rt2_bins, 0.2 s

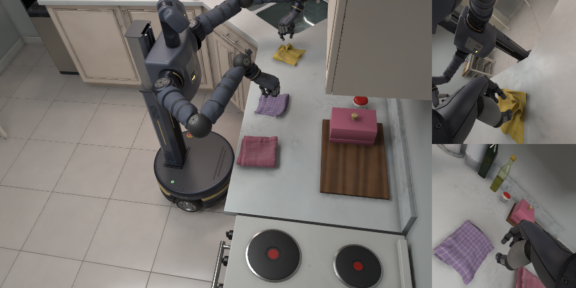R 526 -152 1037, 5 1 -100, 99 12 5, 12, tips 15 28 125, 15 66 126, 7 44 74, -10 40 66, -22 39 60. L 534 346 982, 16 -27 -95, 86 50 0, 15, tips 15 -26 124, 15 -68 125, 7 -44 74, -10 -40 66, -21 -39 59. Base. Camera 714 -1357 2196, -24 60 -77, 96 24 -11

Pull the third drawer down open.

0 128 128 128 128 128 128 222 128 128 128 128 128 128 128 128 128 128 128 128 128 128 128 129 120 137 148 141 139 215 128 128 128 128 128 128 128 128 128 128 128 128 128 128 128 128 128 128
